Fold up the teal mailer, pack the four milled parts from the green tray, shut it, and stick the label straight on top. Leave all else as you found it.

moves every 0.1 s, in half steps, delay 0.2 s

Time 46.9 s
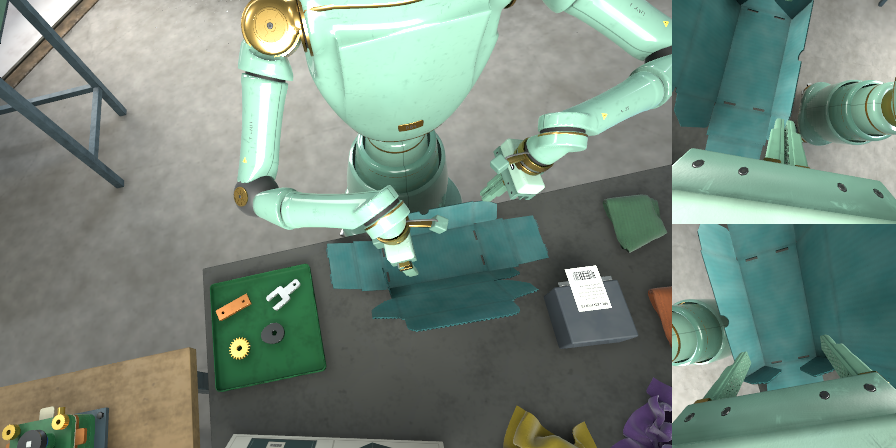C565 R510714327525597504513501401098e435687353 L552714357456589493486501599003e636669401

R520564504500502484496 L507556514
R504534501e506522529 L503518505
R500518500497500497496
R500516503
R500514500500500500496
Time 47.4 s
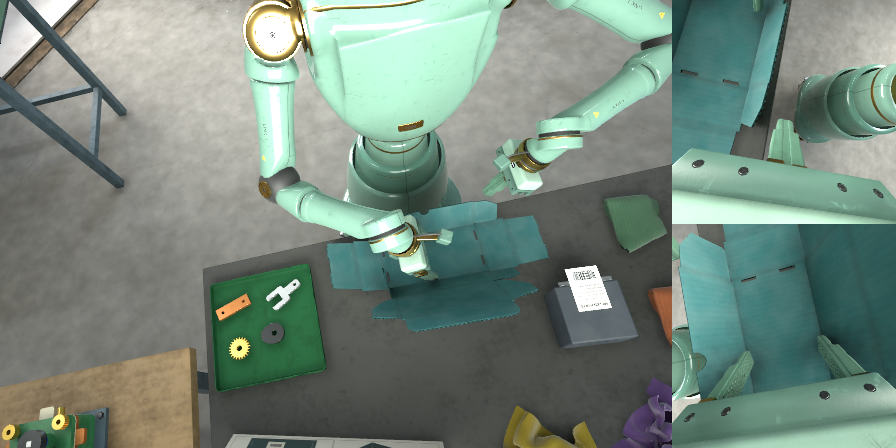C565 R520731328541591506513501401090e441701367 L557729365455589493486501599000e639673413

R499516502
R499522502502500501496
R499526502
R497528503503500503496
hold
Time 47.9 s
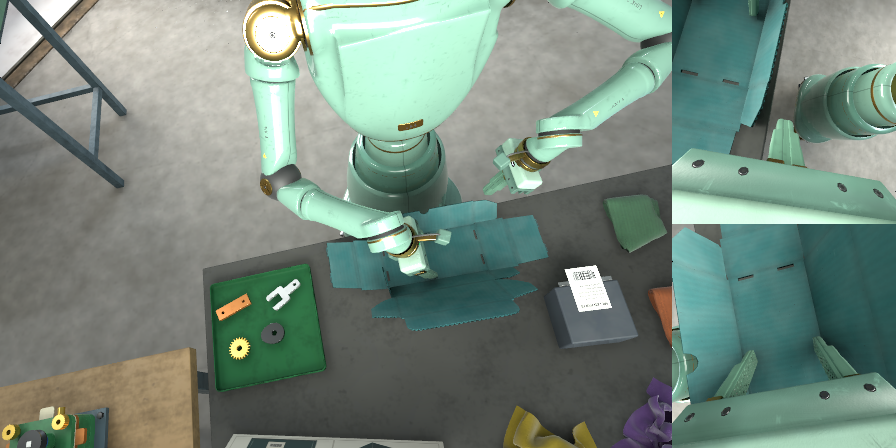C565 R520733328543590505513499401079e441702368 L557729366455589493486501599000e639672413

R497528503502500504496
hold
R499528504502500504496
L500500497
R497528503503500503496 L500500494
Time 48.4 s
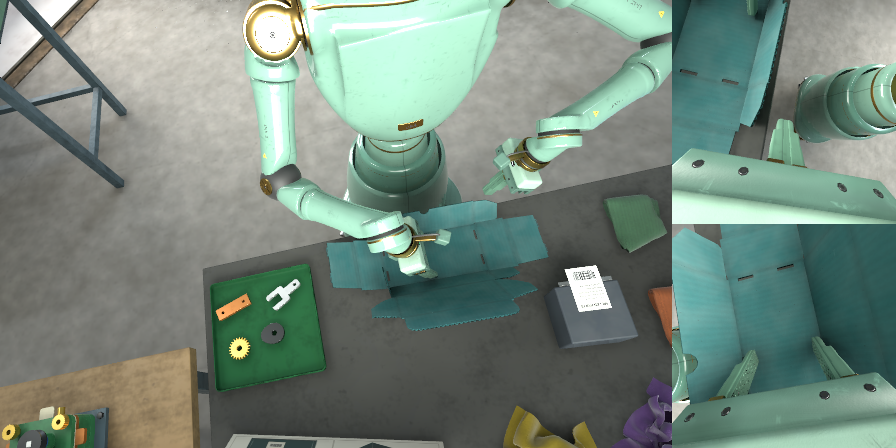C565 R520733328543590505513499401074e441702368 L557729366455589493486501599000e639673413

L500500494
R497528503502500504496
hold
R497528503502500504496
hold
R497528503503500503496
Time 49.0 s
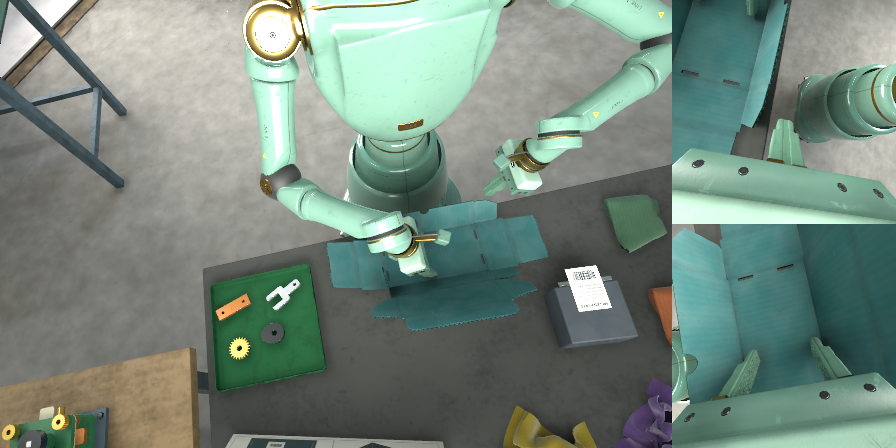C565 R520733328543590505513499401071e441702368 L557729365455589493486501599000e638673412

hold
R497528503502500504496
hold
R497528503502500504496
hold
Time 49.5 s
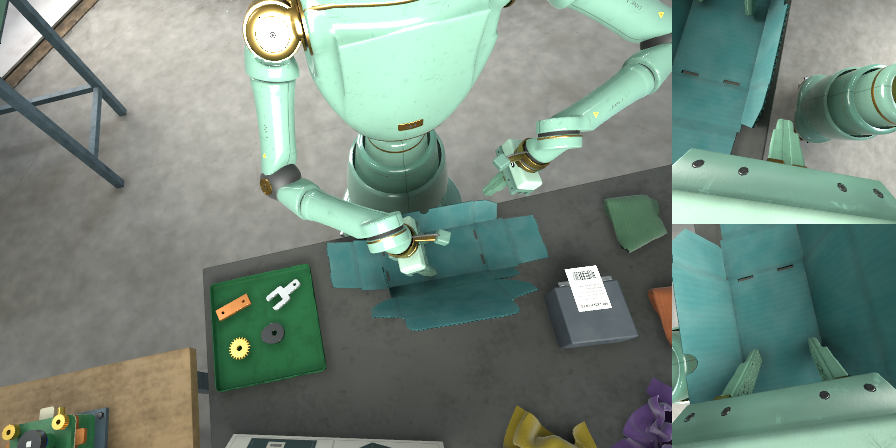C565 R521733328543590505513499401066e441702368 L557729365455589493486501599000e638673412

R497528503502500504495
L504500474
L508500433501500496500
L502498412502500491500
L492496418504500490500
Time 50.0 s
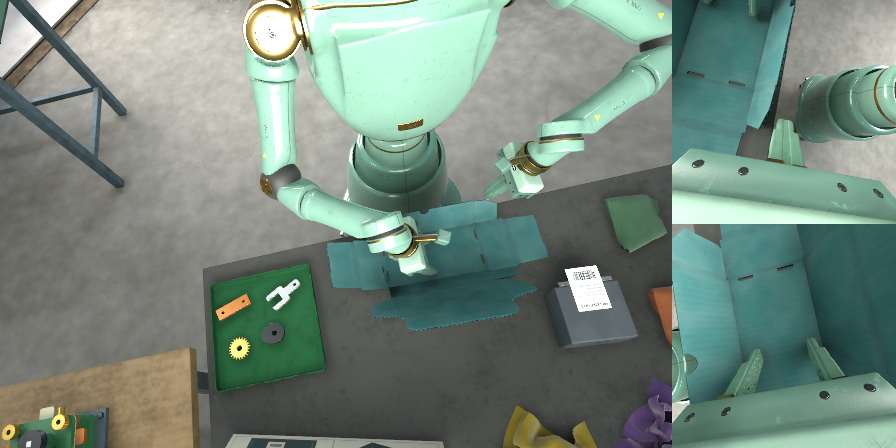C565 R521733328543590505513499401062e441702368 L557729361456589493486501599000e638673411

L481496430502500491500
L470496440501500490500
L465498451501498490500
L464500468499498492500
L465504485499500489500
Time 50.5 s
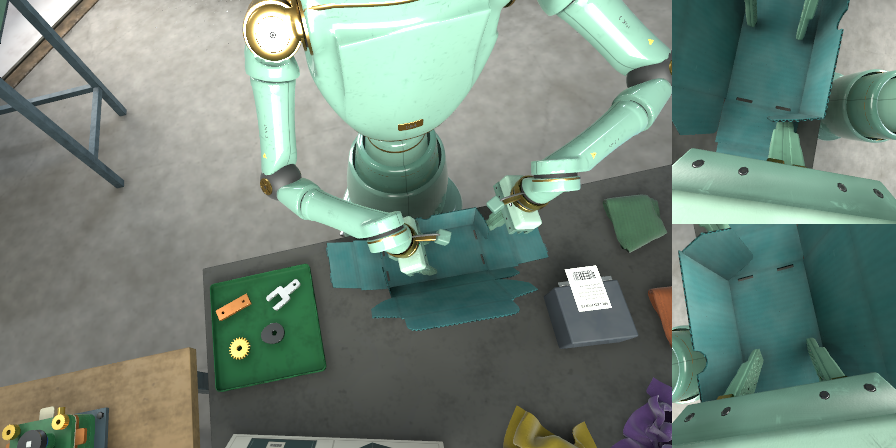C565 R521733328543590505513499401062e441702368 L552728342464593496486499599000e628675393

L463508503501500487500
L467510514501500487500
L474514517502500489500
L484514518502500489500
L489512519502500489500
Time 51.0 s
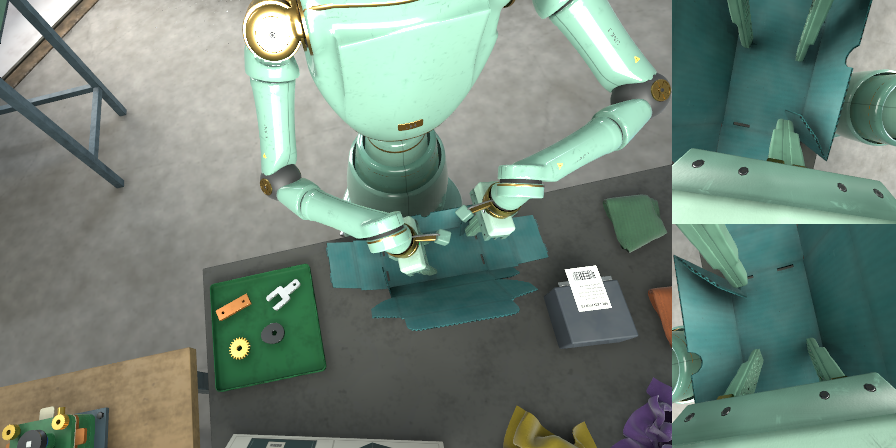C565 R521733328543590505513499401062e441702368 L543730342474597496486500599000e619676383

L494510516501500493500
hold
L500502500
hold
L506496490500500506500
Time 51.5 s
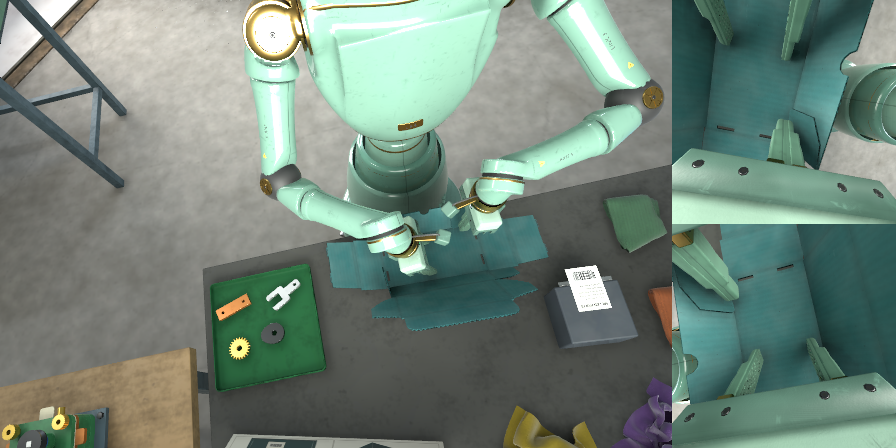C565 R521733328543590505513499401062e441702368 L541732346481598497486500599000e616677381

L516486472498500514500e518502519
L527482466498500517500
L532486472498500517500
L541492483498500514500
L558498492498500514500
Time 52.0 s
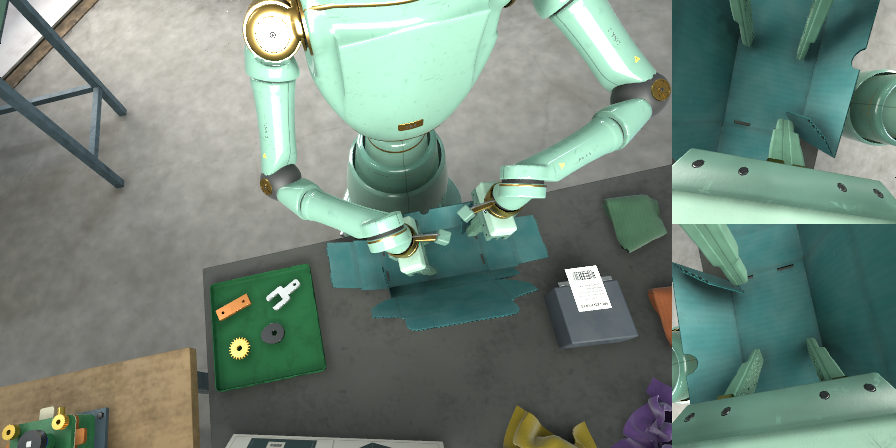C565 R521733328543590505513499401062e441702368 L545729340471596496486500599000e619677384

L567500484494500513500
L568496464488500508500
L563494443483500504500
L555494431482500505500
L543496423482500505500
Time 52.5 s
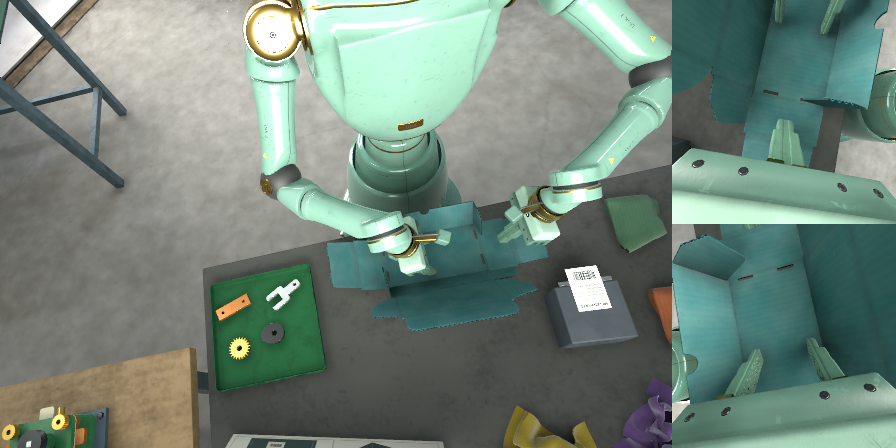C565 R521733328543590505513499401062e441702368 L562728334461592489486506599000e629675394

L531498418480500504500
L517500422483500504500
L501506435
L485510450
L468512464
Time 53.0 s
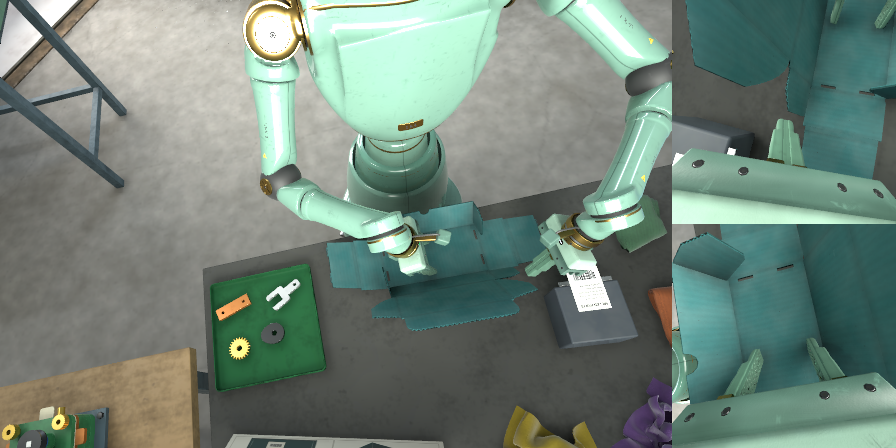C565 R521733328543590505513499401062e441702368 L571727314457587476486520597000e627675392

L462512498500500497500
L469508550501498493500
L474504578501498490500
L468504576502498491500
L459500560502498491500
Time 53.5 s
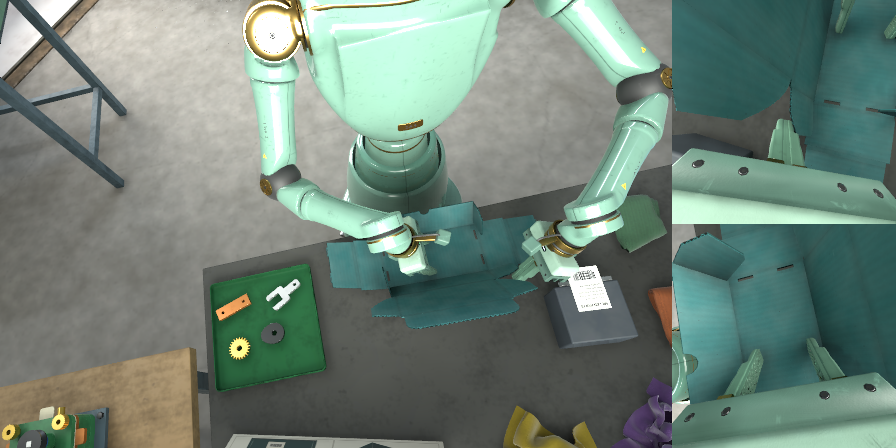C565 R521733328543590505513499401062e441702368 L564729316460588475486521597000e623677389

L451500547502500491500
L446500535504500493500
L445506518505502488500
L456508499503502487500
L463510484503500487500
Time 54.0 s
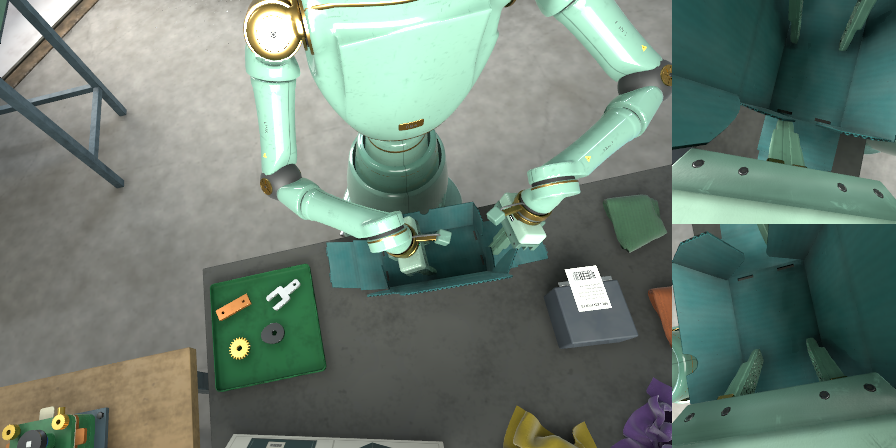C565 R520733328543590504513499401061e441702368 L553728329467591475485521596000e625678392

L471512475505498486500
L478514473503498484500
L488516474502498486500
L495514475502498489500
L499510480501500493500
